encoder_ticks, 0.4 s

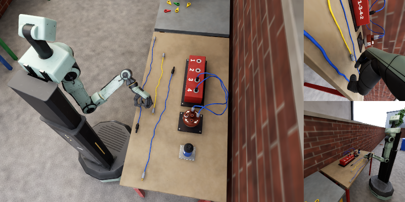R joints 36 -7 124 -57 -101 10, 217 -335 897, -65 -15 -74, 18 -98 5, 15, tips 23 33 129, 23 80 131, 8 52 90, -13 48 79. Torso joints 646. Base. Camera -394 -768 2345, 42 24 -88, 41 -91 -6
2456,1970,3461,1404,904,2160,15,23,33,129,23,80,131,8,52,90,-13,48,79,646,0,0,2048

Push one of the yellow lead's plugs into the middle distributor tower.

2528,2013,3399,1450,1004,2114,15,22,33,129,23,80,131,8,52,90,-13,48,80,646,0,0,2048
